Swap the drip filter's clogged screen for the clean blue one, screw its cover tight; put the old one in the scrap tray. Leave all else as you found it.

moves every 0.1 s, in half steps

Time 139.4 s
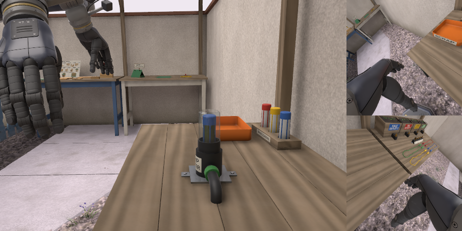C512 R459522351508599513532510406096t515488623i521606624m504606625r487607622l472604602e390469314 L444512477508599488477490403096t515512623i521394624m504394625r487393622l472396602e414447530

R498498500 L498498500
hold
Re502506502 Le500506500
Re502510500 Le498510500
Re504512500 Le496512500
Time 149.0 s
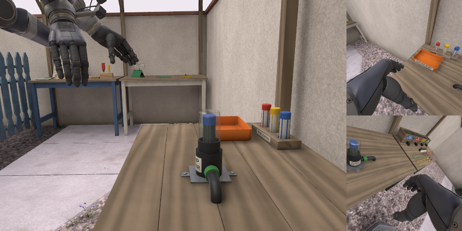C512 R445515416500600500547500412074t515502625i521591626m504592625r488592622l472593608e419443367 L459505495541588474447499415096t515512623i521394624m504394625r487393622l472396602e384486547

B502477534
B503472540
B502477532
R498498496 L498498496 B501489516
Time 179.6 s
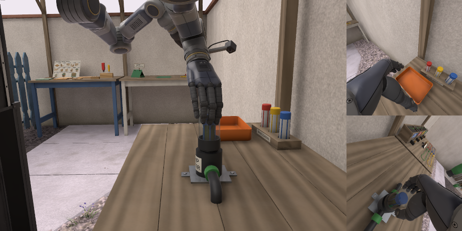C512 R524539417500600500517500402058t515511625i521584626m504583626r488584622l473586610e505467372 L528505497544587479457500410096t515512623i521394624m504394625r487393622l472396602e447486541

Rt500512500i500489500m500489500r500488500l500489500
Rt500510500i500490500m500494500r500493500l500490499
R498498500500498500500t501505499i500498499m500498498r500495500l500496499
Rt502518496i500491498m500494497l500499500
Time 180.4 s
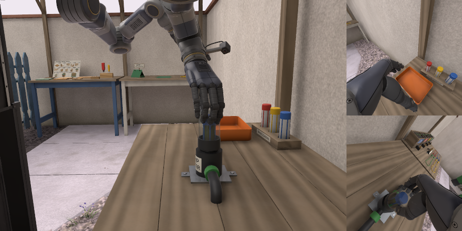C512 R524539417499600500535500406046t515517624i521579625m504578625r488572622l473574609e505467371 L528505497543588479457500410096t515512623i521394624m504394625r487393622l472396602e447485540

R500496496502422500500
R500498498500404500500m501487497e499464448
R500498498500394500500
R500496498502392500500t502531492i500482497m501488498e489456423
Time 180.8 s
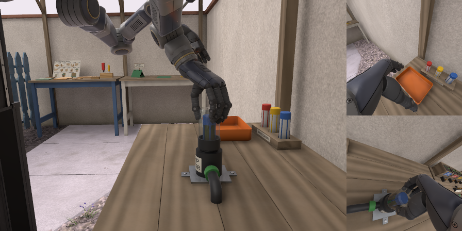C512 R524539417499600500589500454046t515517624i521578625m504577626r488570622l472573609e505461359 L528505497544588479457500410096t515512623i521394624m504394625r487393622l472396602e448487541

R500498498502390500500t502530492
R500498500502390500500t502529493i500483497m500489497e474460410
R500498500500390500500t502528493i499484497m500490497e468460412
R498498500502394500500t502526494i499485497e465458424
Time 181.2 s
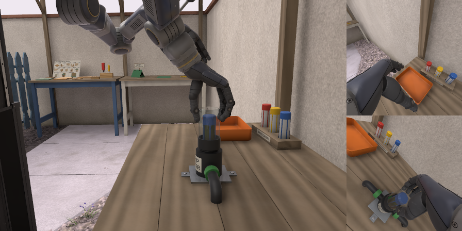C512 R524539417499600499594501534046t515516624i521578625m503577626r488570622l472573609e500451340 L528505497543588479457500410096t515512623i521394624m504394625r487393622l472396602e448486541

R498500500502400500500m501491498
R498500500502412502500t501525495i500485498e478430495
R498498500502438500500
R498498500502462500500t501526494m501490498
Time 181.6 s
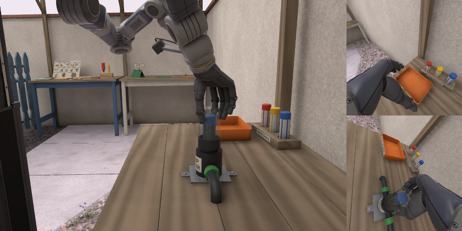C512 R524539417500600500561500579046t515516624i521578626m504577626r488570622l472573609e495439337 L528505497543588479457500410096t515512623i521394624m504394625r487393622l472396602e448486541

R500498500500474500500e498470526
R500500502500478498500t501527493i500484497e502538470
R498498500502476500500e500576438
R498498498502474502500
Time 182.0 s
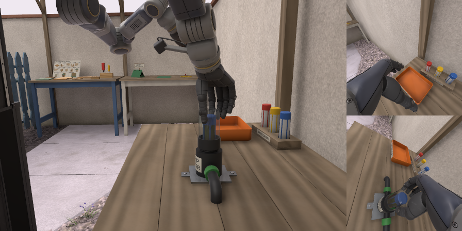C512 R525539417500600500546500589046t515516624i522578626m504577626r488570622l472573609e494442333 L528505497544588479457500410096t515512623i521394624m504394625r487393622l472396602e448486541

R498498500500474500500e495568458
R498498502500474498500
R498498500500468500500e494582468
R498498500500452500500e492612474
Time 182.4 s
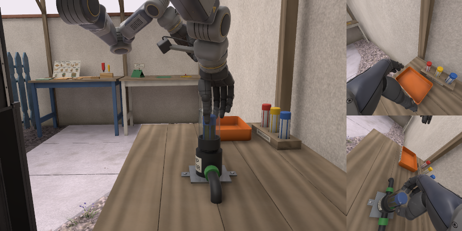C512 R525539417500600500525500597046t515516624i522578626m504577626r488570622l472573609e493457325 L528505497543588479457500410096t515512623i521394624m504394625r487393622l472396602e448486541

R498498500500436500500e493630492
R498498500500424500500
R498498500500410500500
R498498500500396500500
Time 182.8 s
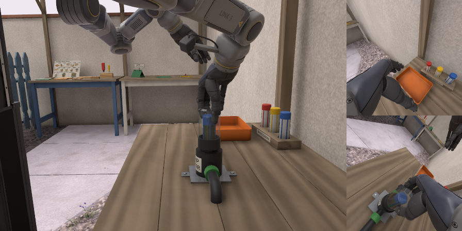C512 R525539417500600500465500594046t515516624i522578626m504577626r488570622l472573609e494477328 L528505497544588479457500410096t515512623i521394624m504394625r487393622l472396602e448486541

R498498500500388500500e545508599
R498498500500390500500
R496498500500402498500e537478604
R496498500500422498500
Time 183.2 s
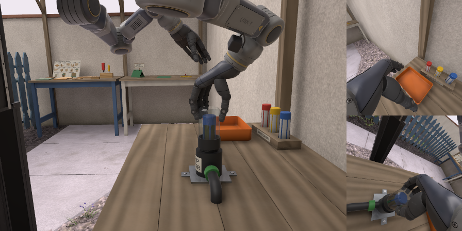C512 R525539417500600501410499544046t516516624i522578626m504577626r488570622l472573609e502477348 L528505497543588479457500410096t515512623i521394624m504394625r487393622l472396602e448486541

R496498500498454500500
hold
hold
Rt500527494
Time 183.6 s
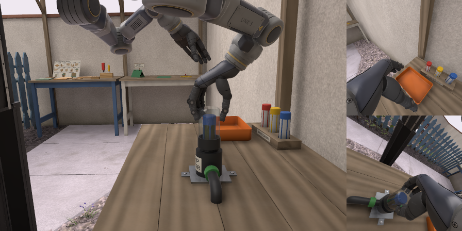C512 R525539417499600501405499532046t516516624i522578626m504577626r488570622l472573609e504476355 L528505497543588479457500410096t515512623i521394624m504394625r487393622l472396602e448486541

Rt500513498i499493499m500495499
R498498500500502498500t500499500i500501500m500501500
Rt500499500i500502500m500502500r500502500l500502500
R498498498498506498500t500498500i500503500m500503500r500504500l500504500
R498498498498524500500t500497500i500504500m500504500r500505500l500505500e497496480
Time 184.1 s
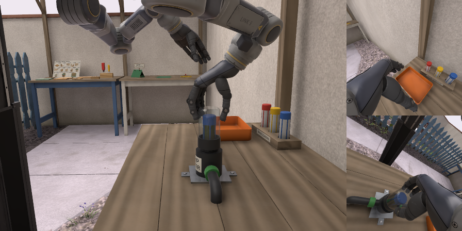C512 R525538417500600500406500534051t516513624i522580626m504579626r488572622l472575609e504476354 L528505497544588479457500410096t515512623i521394624m504394625r487393622l472396602e447486541

R498500498500546500500t499494500i500505500m500505500r500511500l501508500
R498500496500570500500t499496500i500502500r500510500e481506429
R498500494500588500500t499499500i499500500m500502499l500505500
R498498494500600500500t500501500l499504500e464502406
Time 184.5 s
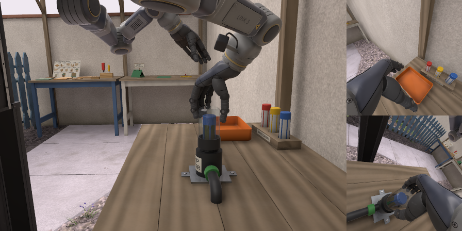C512 R525539417500600500433500574060t515508624i522584626m504584626r487583622l473583609e500477340 L528505497543588479457500410096t515512623i521394624m504394625r487393622l472396602e448486541

R498498498500604498500
R498498498500598498500t500501500l500501500e465474428
R498498500500590500500e477446449
R498498500500576500500e490428475
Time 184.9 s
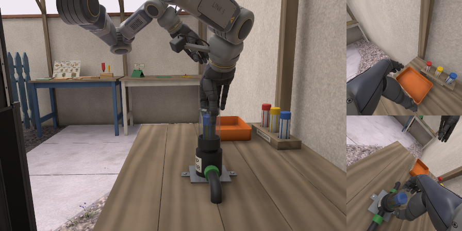C512 R525539417500600499500501600059t515510624i521583626m504584625r487584622l472586609e493470324 L528505497544588479457500410096t515512623i521394624m504394625r487393622l472396602e448486541

R498498500502558500500
R498498500502546500500
R498500500500544500500e507434520
R498500500500544500500e510418533
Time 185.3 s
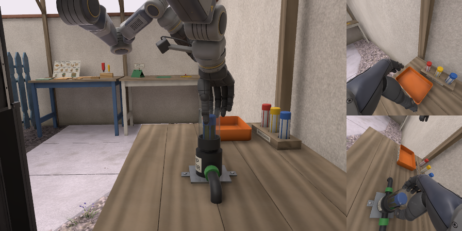C512 R525539417500600499538501593059t515510624i521583626m504584625r487584622l472586609e493456325 L528505497543588479457500410096t515512623i521394624m504394625r487393622l472396602e448486541

R496498500500542500500e511430541
R496498500500542502500
R496498500502544500500
R498500498502544500500e506534498
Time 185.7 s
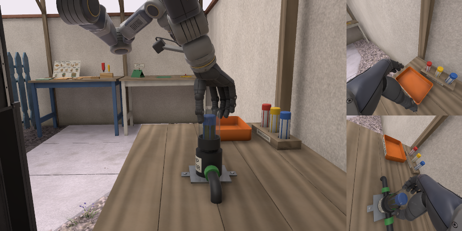C512 R524539417499600499562501579059t515510624i521583626m504584625r487584622l472586609e494449330 L528505497543588479457500410096t515512623i521394624m504394625r487393622l472396602e448486541

R500498496500544500500
R500498498500558500500
R498500500500582500500e524552536
R498500502500600498500e537542570
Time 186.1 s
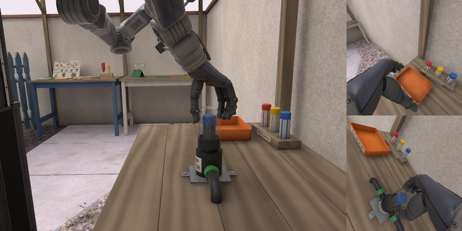C512 R525539417499600500592501540059t515510624i521583626m504584625r488584622l472586609e497458332 L528505497544588479457500410096t515512623i521394624m504394625r487393622l472396602e448486541

R498498502500606498500
R498498500498608500500e532540596
R496502498498608502500
R496500498498602500500e516534587
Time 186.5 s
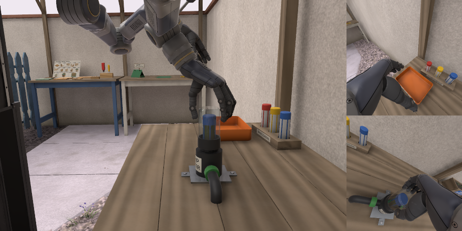C512 R525538417500600501592500462059t515510624i521583626m504584625r488584622l472586609e504467352 L528505497543588479457500410096t515512623i521394624m504394625r487393622l472396602e448486541

R496500496498590500500
R496498498498564500500e503510552
R496500498500530502500
R498500496
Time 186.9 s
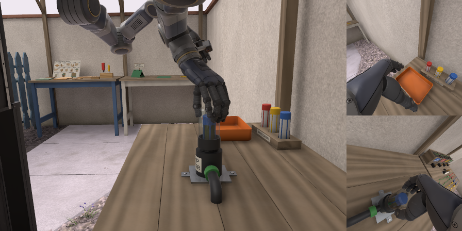C512 R525538417500600500564500424059t515510624i521583626m504584625r488584622l472586609e505470363 L528505497543588479457500410096t515512623i521394624m504394625r487393622l472396602e448486541

hold
hold
hold
Rt500505500i500496500m500496500r500496500l500496500
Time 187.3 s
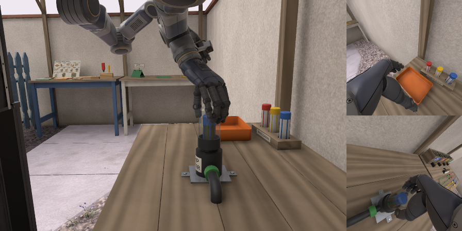C512 R525539417499600500564501424058t515510624i521583626m504584625r488584622l472586609e505470362 L528505497543588479457500410096t515512623i521394624m504394625r487393622l472396602e448486541

R498500500500498498500t500512500i500488500m500488500r500489500l500489500
Rt500508500i500496500m500498500r500495500l500495500
R498498498500498500500t501518497i500492499m500497499r500497499l500498500
Rt502530492i500486497m500494498
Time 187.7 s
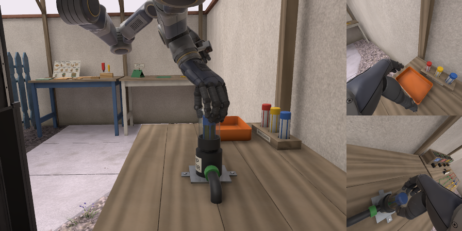C512 R525539417500600500566500424047t516517624i521579626m504580625r487576621l472578609e505470363 L528505497544588479457500410096t515512623i521394624m504394625r487393622l472396602e448486541

R498498498500494500500t502532491i499483496m500492498
R498498496500476500500t502533491i499479496m500488498r500498500l500497500
R500496496500456500500r500497500l500496500e500476466
R500494496502432500500
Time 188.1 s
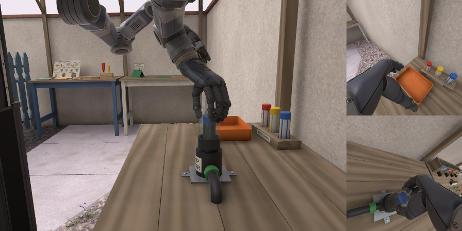C512 R524539417500600500578500437046t516518624i521579625m503579625r488574621l472576609e505468359 L528505497544588479457500410096t515512623i521394624m504394625r487393622l472396602e448486541

R500494496502414500500t502533490e491466426
R500494496500404500500e483462421
R500492496500402498500t501532491i500481496m501490497e476460413
R500492498502402498500t501531491i500482496e468466410
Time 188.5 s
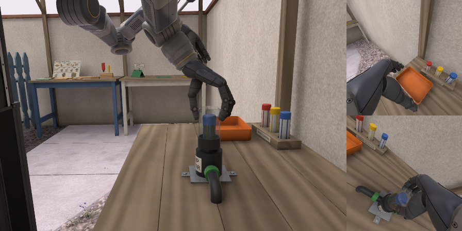C512 R524538417499600499600501500046t516517625i521578626m503579625r488573621l472574609e502461343 L528505497543588479457500410096t515512623i521394624m504394625r487393622l472396602e448487541

R502494498502404500500t501530492i500482497m501490498e465462418
R500492498502406500500t501529492i499484497m501491498
R500494498502410500500e474444466
R500494500502428500500t500528493
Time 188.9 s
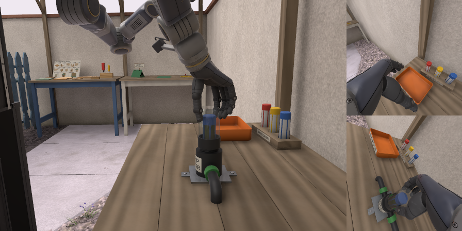C512 R524538417499600499576501565046t516517624i521578625m504579625r488573621l472574609e495451330 L528505497543588479457500410096t515512623i521394624m504394625r487393622l472396602e448486541

R500494500502448500500
R500494500502456500500
R502494500502460498500e496496496
R502494500502460498500e494556466
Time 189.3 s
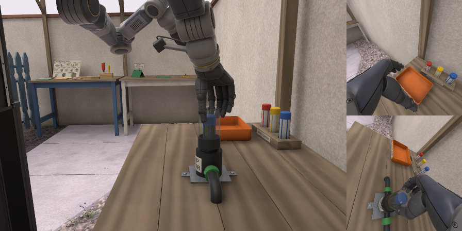C512 R524538417500600499546501589046t516517625i521578625m504579625r488573621l472574609e494444331 L528505497544587479457500410096t515512623i521394624m504394625r487393622l472396602e447486541

R502494502502452500500e491608449
R502492502502444500500e489636457 Le504500498
R502492502502440500500e491630483
R502492502502436500500e501600512
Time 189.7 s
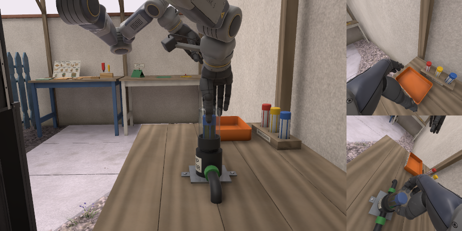C512 R524538417500600500505500600046t516517625i521578625m504578625r488573621l472574609e492469323 L528505497543588479457500410096t515512623i521394624m504394625r487393622l472396602e448486541

R500492502502428500500e514562535
R496496502500444502500t501529492
hold
Rt502530492i500482497m500490498
